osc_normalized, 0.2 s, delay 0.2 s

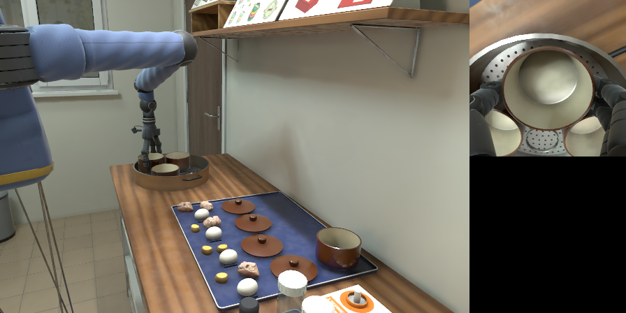R 700 274 88, 0 0 -100, 75 66 0, 117, tips 0 -70 177, 15 69 178, -15 69 178. Base. Camera -81 -1188 599, 64 71 -29, 74 -67 2

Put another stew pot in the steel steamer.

[0.001, -0.002, -0.042, 0.000, 0.000, 0.000, -0.34, 0.000, 0.000, 0.000, 0.000, 0.000, 0.000, 0.000, 0.000, 0.000, 0.000, 0.000, 0.000]
